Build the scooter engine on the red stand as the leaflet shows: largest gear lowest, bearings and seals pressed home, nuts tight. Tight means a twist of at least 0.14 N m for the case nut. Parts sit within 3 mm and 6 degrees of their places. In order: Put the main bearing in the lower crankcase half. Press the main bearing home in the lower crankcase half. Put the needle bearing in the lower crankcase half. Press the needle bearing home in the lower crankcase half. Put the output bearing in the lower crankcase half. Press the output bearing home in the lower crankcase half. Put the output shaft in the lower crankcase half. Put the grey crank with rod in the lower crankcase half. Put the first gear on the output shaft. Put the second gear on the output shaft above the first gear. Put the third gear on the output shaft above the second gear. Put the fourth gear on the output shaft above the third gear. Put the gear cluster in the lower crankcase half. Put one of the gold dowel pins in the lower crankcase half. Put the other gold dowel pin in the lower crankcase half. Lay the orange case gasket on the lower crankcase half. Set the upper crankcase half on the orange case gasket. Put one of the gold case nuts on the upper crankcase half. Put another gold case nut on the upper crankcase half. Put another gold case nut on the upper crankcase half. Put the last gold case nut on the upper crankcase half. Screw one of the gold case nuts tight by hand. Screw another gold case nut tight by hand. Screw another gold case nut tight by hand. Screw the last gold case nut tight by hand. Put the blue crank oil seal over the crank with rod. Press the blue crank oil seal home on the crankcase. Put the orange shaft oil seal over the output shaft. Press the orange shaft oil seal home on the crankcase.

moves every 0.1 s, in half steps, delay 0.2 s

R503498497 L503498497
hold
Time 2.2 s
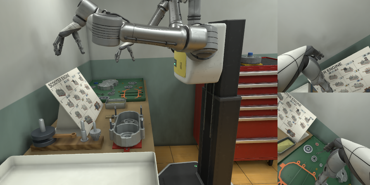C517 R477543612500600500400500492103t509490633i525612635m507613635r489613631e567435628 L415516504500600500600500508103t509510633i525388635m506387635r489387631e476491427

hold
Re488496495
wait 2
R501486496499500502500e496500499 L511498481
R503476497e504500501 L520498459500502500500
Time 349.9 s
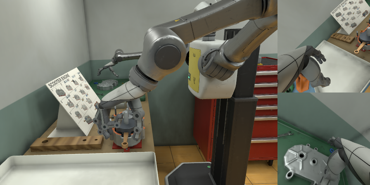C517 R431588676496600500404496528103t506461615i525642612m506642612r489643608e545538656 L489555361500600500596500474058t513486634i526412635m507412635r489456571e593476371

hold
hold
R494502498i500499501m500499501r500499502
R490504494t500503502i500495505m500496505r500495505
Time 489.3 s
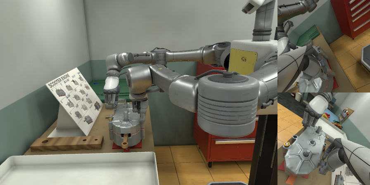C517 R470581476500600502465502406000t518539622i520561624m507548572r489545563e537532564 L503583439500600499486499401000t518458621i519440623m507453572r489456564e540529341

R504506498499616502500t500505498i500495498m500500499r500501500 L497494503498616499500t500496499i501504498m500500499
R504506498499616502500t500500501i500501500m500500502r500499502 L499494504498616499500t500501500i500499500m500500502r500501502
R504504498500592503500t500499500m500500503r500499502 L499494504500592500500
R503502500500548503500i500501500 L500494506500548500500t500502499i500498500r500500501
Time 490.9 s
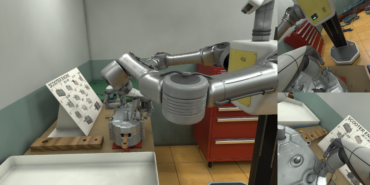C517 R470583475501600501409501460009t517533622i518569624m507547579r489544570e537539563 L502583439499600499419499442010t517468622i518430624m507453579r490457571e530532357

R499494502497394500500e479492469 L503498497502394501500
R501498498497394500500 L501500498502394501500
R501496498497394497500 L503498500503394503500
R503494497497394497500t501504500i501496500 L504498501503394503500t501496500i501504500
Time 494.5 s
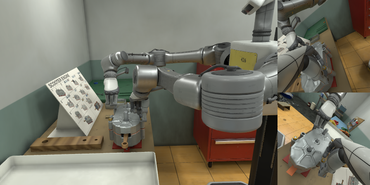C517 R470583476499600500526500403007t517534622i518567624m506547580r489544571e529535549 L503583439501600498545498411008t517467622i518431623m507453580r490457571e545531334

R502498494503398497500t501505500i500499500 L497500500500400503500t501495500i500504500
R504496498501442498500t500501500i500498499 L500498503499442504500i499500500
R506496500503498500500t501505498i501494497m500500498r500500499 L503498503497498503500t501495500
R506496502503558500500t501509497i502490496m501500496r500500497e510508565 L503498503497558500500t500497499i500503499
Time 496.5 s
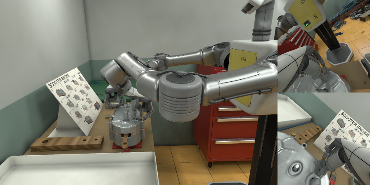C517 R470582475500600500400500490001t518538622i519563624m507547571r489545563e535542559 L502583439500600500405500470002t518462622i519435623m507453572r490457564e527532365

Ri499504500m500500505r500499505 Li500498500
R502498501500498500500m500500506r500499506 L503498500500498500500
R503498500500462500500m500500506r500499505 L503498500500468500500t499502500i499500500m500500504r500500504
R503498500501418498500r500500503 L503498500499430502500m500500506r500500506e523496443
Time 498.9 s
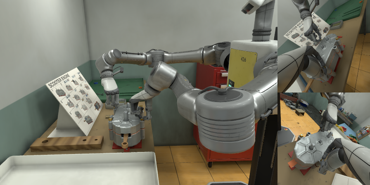C517 R470582476500600502509502400000t518539622i520562624m507547573r489544565e533534557 L503583439500600499566499425000t518460622i519436623m507453576r490457568e545531334

R507502501496602502500e524516539 L497500500503602500500t501491497m500500497r500500497
R507502498497606503500t501509497m500501497r500501498e515538519 L499498502500608500500t501491497m500500497r500499497
R505500497499612502500t501506498i501494497m500501499 L500498503501614498500
R505500497499616502500t500502499i500498499m500500501r500500501 L500498503501618498500t501491496m500500497r500499498
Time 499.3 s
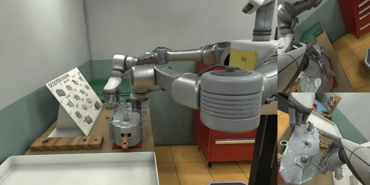C517 R470582476501600501438502421000t518540622i520562623m507547570r489545562e538535566 L503583439500600499497499400000t518460622i520436623m507453572r490457564e540525339

R504500495500606503500t500499500i501500500 L503498503501618498500t501493497i501506497
R503500497500566503500i500501500 L503498503498618499500t500498499i500502499m500500501r500500501e446512604
R504500498502514501500t500499500 L503498503498606499500t500500501i500499500
R503500503500454500500t500499500i500502500 L503496505498566499500t500501500
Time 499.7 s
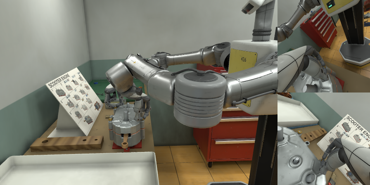C517 R470582476501600500401501486000t518538622i520563623m507547570r489545562e535541559 L503583439499600500424500435000t518461622i520437623m507453569r490455562e530530357

R502498501500408500500t500496500i500504500 L503498505498516499500t500501500i500498500
R502498501500390500500t499494500i499506500m500499504r500499503 L504500501497456500500t500501499i500498500
R503496500499388502500t499496500m500500506r500499505 L504500498497414500500t500503500i500496500e530494428
R501494498497392500500i499502500m500500507r500499506 L504498495500396500500t499504500
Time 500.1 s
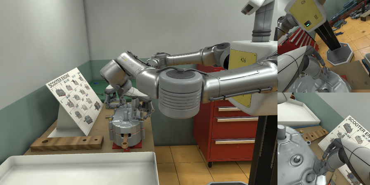C517 R470583476501600501414502449005t517535622i520566623m507547570r489545563e538538565 L503582439500600500407500464002t517463622i520435623m507453571r490456563e528530361

R498494499497394500500i499500500m499500505r500499505 L503498497502392501500t499504500m500500502r500501501
R498496499498392499500m499500504 L501498498502390501500i499500500m500500504r500501503
R501494498498386499500t500501500r500500502 L500498497503386503500t500501500m500500506r500501505
R504494495497388497500t500504500i500496500 L501498498503388503500m500500505r500500505e547474437
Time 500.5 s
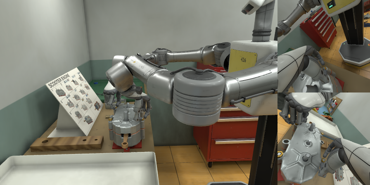C517 R470583476500600502465502406009t517533622i518569623m507547578r489544569e537534564 L503583439500600498447498415008t517467622i520431623m507453572r490456564e534528348

R504496495498392499500t501505500 L506498500503396503500m500500504r500500504e534504455
R503496497500394500500t501505500i501495500 L507498504503398503500t501497500i500502500m500500503r500500503
R504498498501388498500t501505500i501495500 L506500502503390503500t501495500i500504501e508596497
R504498498503410497500t501505500i501495500 L502498501503386503500t501495500
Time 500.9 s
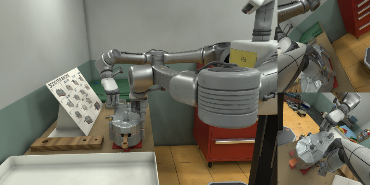C517 R470582476499600500542500409005t517536622i518567624m506546580r489544571e528534546 L502582439500600498523498403009t517468622i519432623m507453578r490457570e543524336

R504498498503454497500t500501500i499500500 L500498500502382504500t501495500i500505500
R506498502503512500500t500504499i500496498 L502496504500408506500t501495500i500500499
R506498505502566501500t501508497i501492496m500500497r500500497 L503496505499452504500t501495500
R505498504500602500500t501511496i502490495e525520620 L502496504499512502500t500498499i500503499
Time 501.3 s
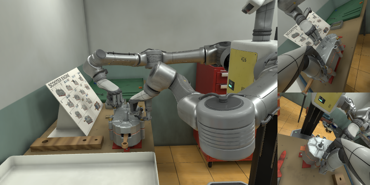C517 R470582475500600500585500447000t518539623i519563624m506547580r489544571e523532526 L503583439501600500590499457001t518462622i519436624m507453580r490457571e540542341

R503498503500616500500t501511496i502491496m501500496r500500497 L502498501497568500500t500496498i501507498m500500497r500499498
R504498501499616502500t501511496m500500497r500500497e542508622 L501500498498602499500t500496498r500500497
R504500501499614502500t501511496m500500497r500500497 L500498497500612500500t500495498m500500496r500500497
R504500501497610500500t501511496m500500497r500501497 L500498497501610498500t500495498i501506497m500500497r500500497
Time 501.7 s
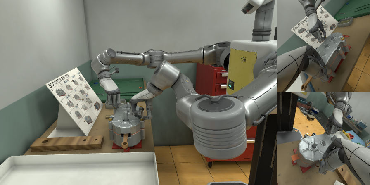C517 R470582476500600502529502404000t518540622i519562623m507547576r489544568e530534552 L503583439500600499580499440000t518461622i519437623m507453578r490456570e544538336

R504500501496608502500 L497498497501606498500t500494498i501507497m500500497r500500497
R506500500497606503500t501511496m500500497r500501497e524514539 L497498497503606500500t500493498i501508497m500500497r500500497
R507500498499610502500e512540513 L498498499503610500500t501492498m500500497r500500497
R505500497499614502500t501507497i501493497 L499498502501616498500t501492497i502509496m500500497r500499497
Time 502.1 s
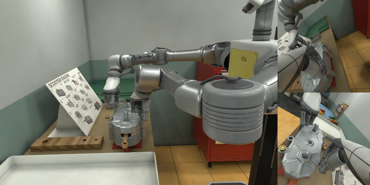C517 R470582476501600502453502412000t518540623i520563624m507547573r489545564e538534566 L503583439500600498514498401000t518461622i519437623m507453574r490456566e542528337

R504500495499616502500t500501499i500498499m500500501r500500501 L500498503501618498500t501491497i502510495m500500497
R504500495497602503500t500499500i500501500m500500502r500500502 L500498503501618498500t500494498i501506497
R504500495500562503500t500499500 L503498503498618499500t500498500i500501500m500500501r500501501
Rt500499500i500502500 L502498504498604499500t500501500i500499500m500500502
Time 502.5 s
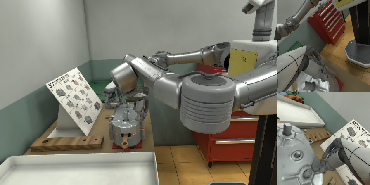C517 R470582476501600500404501473000t518539623i519562624m507547571r489545563e536541561 L503582439499600500437500422000t518461622i519437623m507453570r490456563e532532352

R502498501502504501500t500499500 L502498504498562499500
Rt500496500i500504500 L503500503t500501500i500498500
Rt499493500i499505500m500500503r500499503 Lt500501500
Ri499503500m500500505r500499505 Lt499504500i499496500
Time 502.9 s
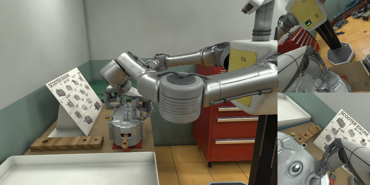C517 R470582476500600500400500491002t517537623i519565624m507547573r489545564e535542559 L502582439500600500405500469001t518462622i519436624m507453572r490457564e527533365

Rt500498500m500500505r500499505 Lt499505500i499496500
Rm500500504r500500504 Lm500500502r500500502
R503498500500488500500r500500502 L503498500499486502500m500500505r500500504e501496496
R501498498500452500500 L503498500499446502500m500500506r500500505
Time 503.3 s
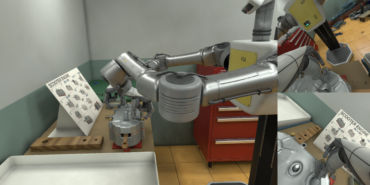C517 R470582476500600500400500491009t517532623i518569624m507547578r489544569e535542559 L503582439500600500405500470007t517466622i518432624m507453572r490457564e527533365

R503498500500418500500r500500501 L503498497500406500500r500500505e534498421
R503498500498404499500m500500501 L503498497502386501500m499500502
R502496501498400499500 L503498497502384501500m499500502e552490407
R500494500497400500500 L501498498503384503500
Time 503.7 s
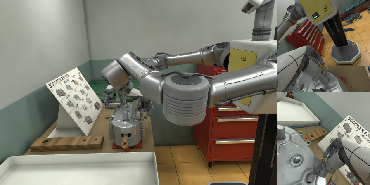C517 R470583476501600501412501453009t517532623i518569624m507547579r489544571e538539565 L503583439500600498428499431009t517467622i518431624m507453578r490457570e533531351

R500496500497402500500 L501500498503384503500
R500496500497406500500 L504500498504388501500r500500501
R501496498498408499500 L506498500504394501500t500499500i500502500e530526465
R503496497498406499500 L504498501503394503500t501495500i501505500e519560482
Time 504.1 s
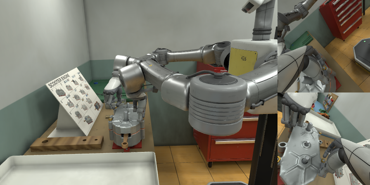C517 R470583476500600501464501407009t517532623i518569624m507546580r489544571e536534563 L502583439500600498503498400009t517467622i518431624m506453580r490457571e543528336

R503496497498404499500t501502500i500499500 L503498503502390504500
R501496498498402499500t501506500i500495500 L502496501502386504500t501495500i501505500
R503496500501402498500 L502498501502390504500t501495500i499500500
R504498498501400498500t501506500i500495500 L502498501500426503500t501495500
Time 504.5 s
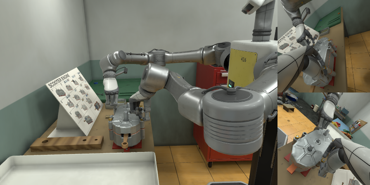C517 R470583476500600500530500405007t517533623i518568624m507546580r489544571e529535547 L503582439501600499572499431003t517463622i519435624m506453580r490457572e543539337

R504498498501404498500t501506500i500500499 L503498503499474502500t500499500i500502499
R505498497501436498500t500502500 L502500501499536502500t500496498i501506497m500500499r500500498
R507498498503478500500t500503498i501496498m500501499r500500499 L500500500497584500500t500496498i501506498m500500497r500500497
R506498500503534500500t501505498i501494499m500500497r500500497e505502534 L501498498498608499500m500500497r500500497e529450454
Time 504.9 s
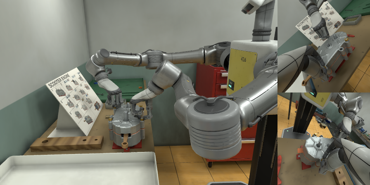C517 R470582476500600499583499444000t518540623i518565623m507546580r489544571e523532525 L503582439500600500593500463000t518461622i519436624m506453580r490457572e541542341

R504498501503580500500i501495499m500500497r500500497 L501500498500612500500t500496499m500500497r500500497
R505500504500602500500m500500497r500500497 L500500500501610498500t500496499m500500497
R505500504497608500500m500500497r500501497e536514624 L498500499501606498500t500496499r500499498
R503500503497610500500 L499500502501608498500t500496499
